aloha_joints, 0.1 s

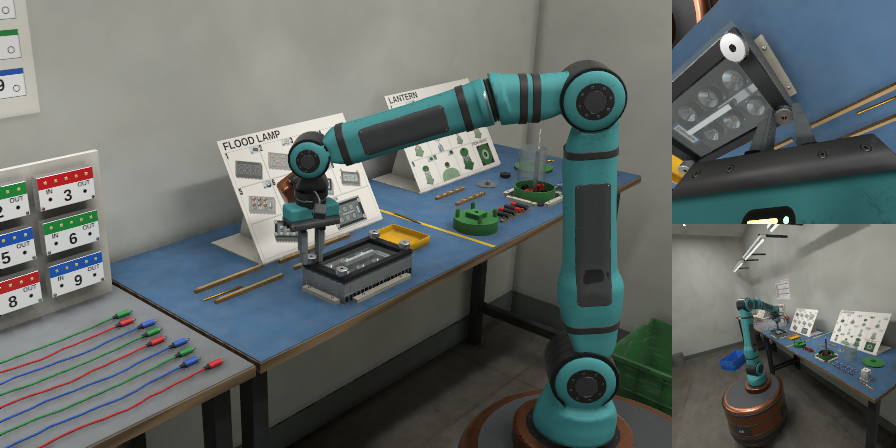R joints -36 0 109 0 71 57, 536 342 73, 0 0 -100, 37 93 0, 24. Base. Camera -512 1446 730, 62 -70 -36, -75 -66 1
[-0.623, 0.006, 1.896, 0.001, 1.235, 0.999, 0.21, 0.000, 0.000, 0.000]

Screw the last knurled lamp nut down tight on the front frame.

[-0.624, 0.007, 1.897, 0.000, 1.235, 1.549, 0.00, 0.000, 0.000, 0.000]
